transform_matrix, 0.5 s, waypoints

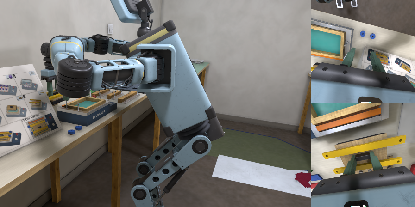R 556 58 902, -1 -1 -100, 26 97 -1, 39. L 401 244 951, 1 -1 -100, 26 97 0, 46. Base. Camera 0 1232 1250, 4 -95 -29, -100 -6 6
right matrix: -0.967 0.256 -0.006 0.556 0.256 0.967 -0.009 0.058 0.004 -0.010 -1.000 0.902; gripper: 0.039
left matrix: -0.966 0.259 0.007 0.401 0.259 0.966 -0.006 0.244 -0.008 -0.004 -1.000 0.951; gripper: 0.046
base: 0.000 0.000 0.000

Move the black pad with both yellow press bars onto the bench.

right matrix: -0.967 0.255 -0.002 0.557 0.255 0.967 -0.010 0.058 -0.001 -0.010 -1.000 0.844; gripper: 0.029
left matrix: -0.966 0.259 0.007 0.401 0.259 0.966 -0.006 0.244 -0.009 -0.004 -1.000 0.951
